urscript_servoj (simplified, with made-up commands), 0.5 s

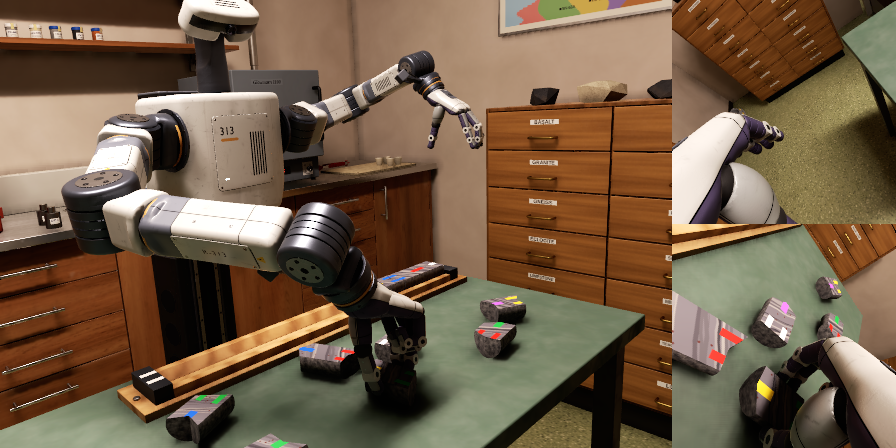R joints 73 40 -76 56 113 -70 -87, 662 -259 30, 17 0 -99, -2 100 0, 41, tips 16 19 124, 23 75 125, 6 75 125, -9 40 63, -21 39 57. L joints 61 107 -41 123 95 -69 23, 400 440 266, 0 0 -100, -100 0 0, 96, tips 15 12 123, 21 -106 124, 4 -106 125, -13 -107 122, -28 -104 102. Torso joints 687. Base. Camera 1024 -783 366, -62 75 -21, 78 63 -6
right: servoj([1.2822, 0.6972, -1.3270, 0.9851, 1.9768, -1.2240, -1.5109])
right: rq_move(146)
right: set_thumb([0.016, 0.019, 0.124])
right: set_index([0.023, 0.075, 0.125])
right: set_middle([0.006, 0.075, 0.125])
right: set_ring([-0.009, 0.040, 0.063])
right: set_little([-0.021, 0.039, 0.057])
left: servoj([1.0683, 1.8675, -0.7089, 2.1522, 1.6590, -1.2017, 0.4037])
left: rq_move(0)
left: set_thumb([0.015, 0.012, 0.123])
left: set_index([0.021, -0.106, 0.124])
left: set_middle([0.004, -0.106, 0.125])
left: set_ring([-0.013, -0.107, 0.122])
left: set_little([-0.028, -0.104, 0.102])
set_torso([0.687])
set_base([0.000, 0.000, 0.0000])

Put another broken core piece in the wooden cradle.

right: servoj([1.3695, 0.7482, -1.3599, 1.0872, 1.9995, -1.2321, -1.3953])
right: rq_move(186)
right: set_thumb([0.019, 0.061, 0.108])
right: set_index([0.021, 0.053, 0.120])
right: set_middle([0.006, 0.053, 0.118])
right: set_ring([-0.010, 0.040, 0.058])
right: set_little([-0.020, 0.040, 0.052])
left: servoj([1.0700, 1.8720, -0.7123, 2.1543, 1.6610, -1.1978, 0.4022])
set_base([0.000, 0.000, 0.0001])
